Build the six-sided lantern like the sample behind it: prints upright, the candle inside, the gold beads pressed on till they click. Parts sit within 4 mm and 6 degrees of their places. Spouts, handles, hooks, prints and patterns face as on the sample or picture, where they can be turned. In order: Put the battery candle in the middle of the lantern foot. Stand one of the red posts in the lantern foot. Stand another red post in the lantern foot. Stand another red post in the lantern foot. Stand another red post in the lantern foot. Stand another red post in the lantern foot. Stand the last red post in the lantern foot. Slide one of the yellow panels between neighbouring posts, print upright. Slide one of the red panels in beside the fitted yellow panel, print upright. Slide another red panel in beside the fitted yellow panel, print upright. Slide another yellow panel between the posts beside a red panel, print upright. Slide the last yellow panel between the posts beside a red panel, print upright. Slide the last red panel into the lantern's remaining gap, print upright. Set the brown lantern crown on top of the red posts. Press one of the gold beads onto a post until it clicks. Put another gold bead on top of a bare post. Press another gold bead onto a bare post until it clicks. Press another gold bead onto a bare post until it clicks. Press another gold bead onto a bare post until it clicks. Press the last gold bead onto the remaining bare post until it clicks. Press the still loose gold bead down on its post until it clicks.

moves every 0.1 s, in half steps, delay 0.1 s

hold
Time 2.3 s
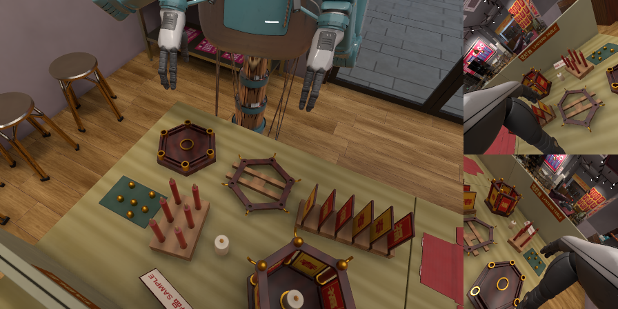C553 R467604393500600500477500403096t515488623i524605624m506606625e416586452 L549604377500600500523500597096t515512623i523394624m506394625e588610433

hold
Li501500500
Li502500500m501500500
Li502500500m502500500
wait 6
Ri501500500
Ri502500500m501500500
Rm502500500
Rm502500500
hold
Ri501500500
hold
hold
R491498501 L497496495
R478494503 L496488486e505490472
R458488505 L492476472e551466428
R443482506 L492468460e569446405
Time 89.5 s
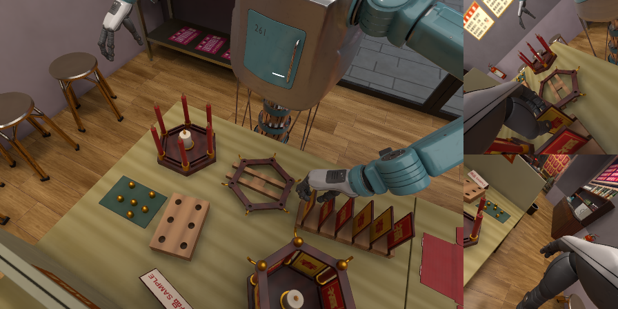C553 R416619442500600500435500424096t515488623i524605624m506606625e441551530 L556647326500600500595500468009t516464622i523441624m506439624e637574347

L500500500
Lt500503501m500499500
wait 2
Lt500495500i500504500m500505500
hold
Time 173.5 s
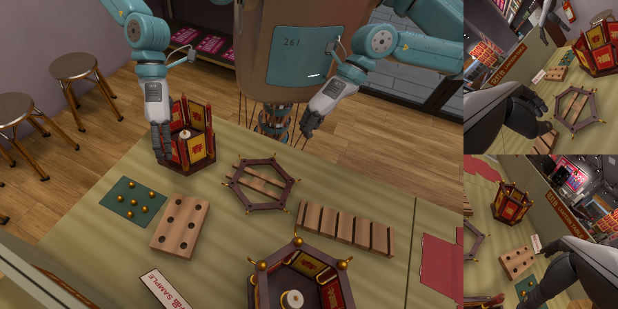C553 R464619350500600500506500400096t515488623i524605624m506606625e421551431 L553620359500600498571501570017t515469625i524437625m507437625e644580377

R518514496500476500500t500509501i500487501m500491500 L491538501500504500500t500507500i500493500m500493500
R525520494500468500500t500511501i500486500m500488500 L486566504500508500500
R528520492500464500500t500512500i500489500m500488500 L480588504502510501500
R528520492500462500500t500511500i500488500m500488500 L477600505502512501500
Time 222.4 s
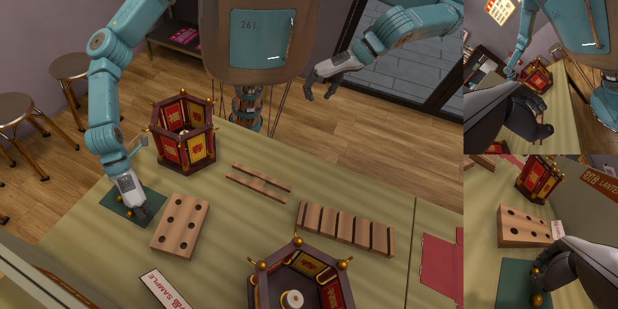C553 R442671328500600500546500411011t515534624i524561626m506560625e416607416 L565620392500600500600500505030t515475625i524431625m507431625e648578430

R500476500i499496499
R500450500
R500424500t500505499
R498404499
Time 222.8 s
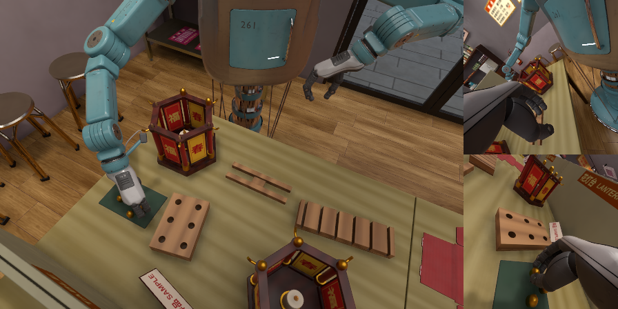C553 R442664328500600500546500411011t515534624i524561626m506560625e413603417 L565620392500600500600500505030t515475625i524431625m507431625e648578430

R500398500
R506398502t501506498i500497499m500498499
R517400506
R534410513500494500500
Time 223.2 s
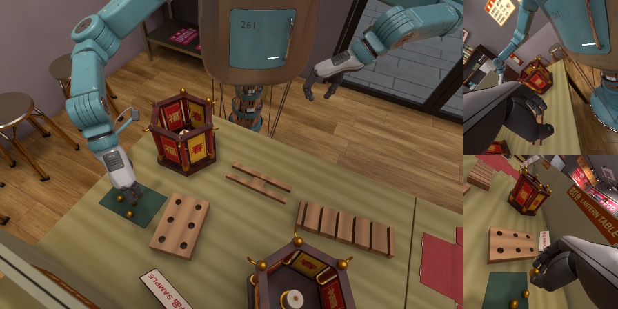C553 R443643328500600500546500411011t515534624i524561626m506560625e408595417 L565620392500600500600500505030t515475625i524431625m507431625e648578430

R552428521500482500500e497476489
R568452529502472501500e502482488
R584472534500468500500
R591484543501466498500
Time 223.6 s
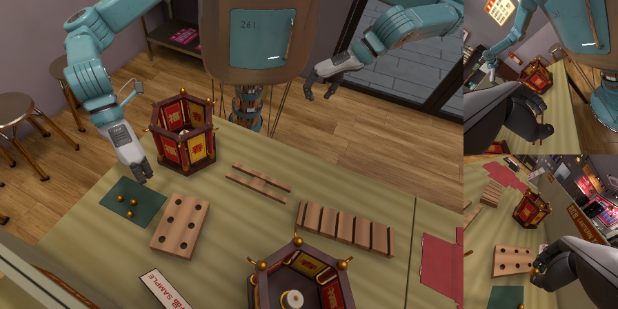C553 R455629333499600500558500419011t515534624i524561626m506560625e409592415 L565620392500600500600500505030t515475625i524431625m507431625e648578430

R589490550501466498500
R580492562500464500500t500507499i499496499
R570492574502464501500
R559492583503466499500m500497499
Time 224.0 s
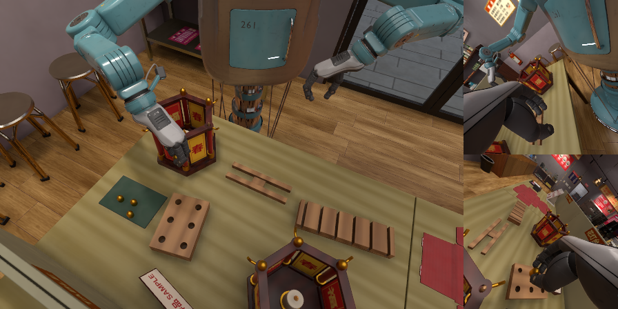C553 R473626345499600499577500436011t515534624i524561626m506560625e410593414 L565620392500600500600500505030t515475625i524431625m507431625e648578430

R546494589501466498500t501507498
R539494593501468498500
R532494593503470499500
R526494580502474501500
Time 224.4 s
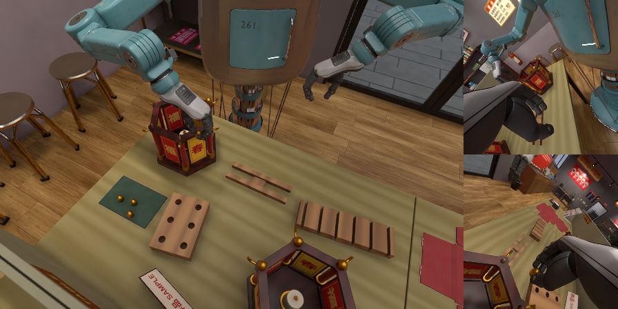C553 R483625365500600500590500457011t515534625i524561626m507560625e407593418 L565620392500600500600500505030t515475625i524431625m507431625e648578430

R517496556502480501500
R511498531501488498500
R504498512
hold
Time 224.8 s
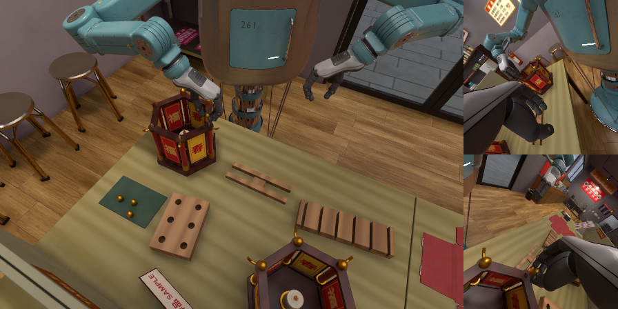C553 R486624376500600500595500469011t515534625i524561626m507560625e405593420 L565620392500600500600500505030t515475625i524431625m507431625e648578430

R500500500502500501500
hold
hold
hold
